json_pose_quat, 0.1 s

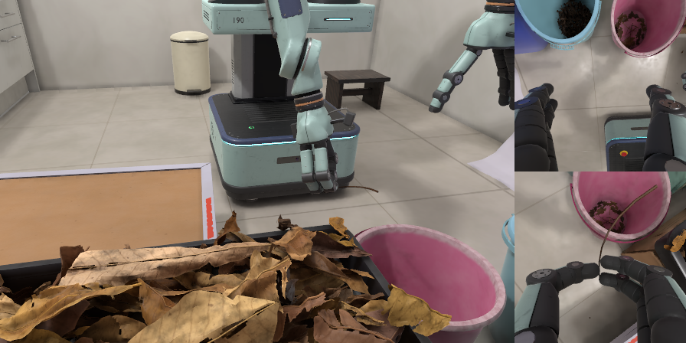R 684 -72 309, 29 20 -94, 79 -60 12, 0, tips 0 -12 159, 15 9 160, -15 9 161. L 678 246 485, 0 0 -100, 0 -100 0, 152, tips 0 92 177, 15 -91 178, -15 -91 178. Camera 1336 -380 716, -86 20 -46, 22 98 1
{"right": {"position": [0.684, -0.072, 0.309], "rotation": [0.024, -0.876, -0.448, -0.177], "gripper": 0.000, "thumb": [0.000, -0.012, 0.159], "index": [0.015, 0.009, 0.160], "middle": [-0.015, 0.009, 0.161]}, "left": {"position": [0.678, 0.246, 0.485], "rotation": [0.000, -1.000, 0.000, 0.000], "gripper": 0.152, "thumb": [0.000, 0.092, 0.177], "index": [0.015, -0.091, 0.178], "middle": [-0.015, -0.091, 0.178]}}

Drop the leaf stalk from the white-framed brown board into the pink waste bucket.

{"right": {"position": [0.715, -0.028, 0.301], "rotation": [0.025, -0.901, -0.386, -0.197], "thumb": [0.000, -0.009, 0.157], "index": [0.015, 0.008, 0.159], "middle": [-0.015, 0.007, 0.160]}, "left": {"position": [0.678, 0.247, 0.485]}}
